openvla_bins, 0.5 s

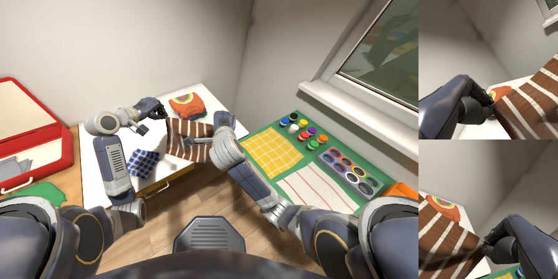R 34 -52 563, -1 13 99, 7 -99 13, 0, tips 16 43 124, 22 51 126, 4 47 126, -12 47 122, -28 49 109. L -195 -103 597, 25 19 95, -38 92 -8, 0, tips 16 -43 124, 22 -51 126, 6 -46 126, -12 -47 122, -27 -49 110. Base. Head 0 54. Camera 1431, 0 -58 -81

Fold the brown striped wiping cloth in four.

133 118 152 128 129 129 0 128 128 128 128 128 128 128 128 128 128 128 128 128 128 128 134 118 152 129 128 127 0 128 128 128 128 128 128 128 128 128 128 128 128 128 128 128 128 128 128 128 128
